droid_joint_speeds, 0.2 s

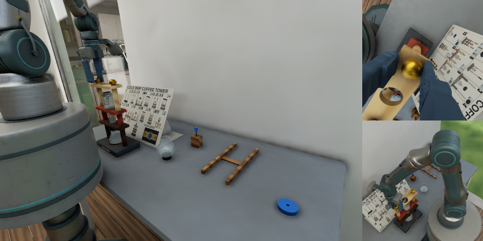R joints -21 8 133 0 38 105, 371 132 335, 0 1 -100, 100 10 0, 38. Torso joints 249. Base. Camera -196 -686 423, 79 51 -34, 52 -85 -7

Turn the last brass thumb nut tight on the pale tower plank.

[-0.11, -0.01, 0.01, -0.06, -0.02, -1.96, 0.58, 0.000, 0.000, 0.000, 0.00]
